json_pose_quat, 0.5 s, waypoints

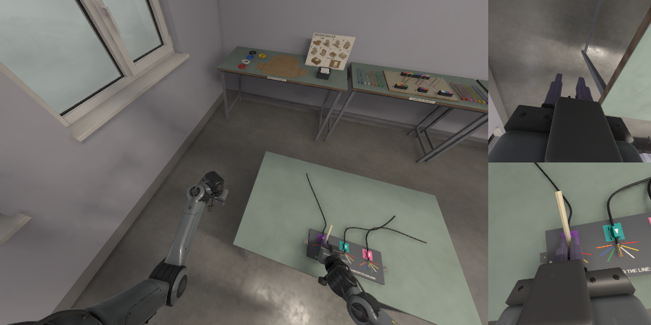R 479 -279 53, 71 0 -71, 0 -100 0, 8. L 499 252 68, 0 0 -100, 1 -100 0, 30. Base. Camera 229 24 866, 55 19 -81, 33 -94 0
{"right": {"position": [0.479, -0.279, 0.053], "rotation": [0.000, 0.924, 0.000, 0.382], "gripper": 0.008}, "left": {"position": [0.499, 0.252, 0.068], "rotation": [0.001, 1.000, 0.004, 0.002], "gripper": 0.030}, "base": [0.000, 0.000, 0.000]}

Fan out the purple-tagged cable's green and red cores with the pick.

{"right": {"position": [0.480, -0.270, 0.053], "rotation": [0.017, 0.922, -0.038, 0.384], "gripper": 0.000}}
